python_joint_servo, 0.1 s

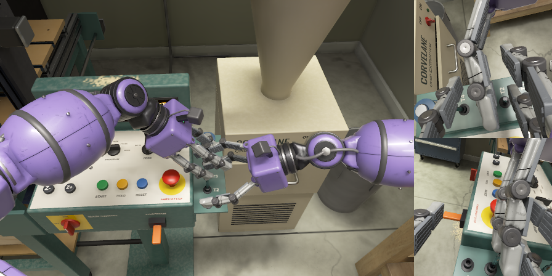R joints 116 43 -84 106 -47 18 -50, 456 285 970, -21 90 -38, 97 23 -1, 96. L joints -36 107 61 106 141 -58 111, 518 281 971, 15 -64 -75, -97 -23 0, 56. Torso joints 342. Camera 120 218 1534, 62 12 -78, 19 -98 0
right.servo_j([2.021, 0.744, -1.468, 1.846, -0.828, 0.322, -0.874])
right.gripper.move(0.096)
left.servo_j([-0.621, 1.871, 1.073, 1.848, 2.453, -1.007, 1.941])
left.gripper.move(0.056)
torso.move(0.342)

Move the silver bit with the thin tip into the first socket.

right.servo_j([2.008, 0.723, -1.416, 1.757, -0.787, 0.405, -0.921])
left.servo_j([-0.620, 1.937, 1.071, 1.747, 2.505, -1.038, 1.903])
torso.move(0.341)
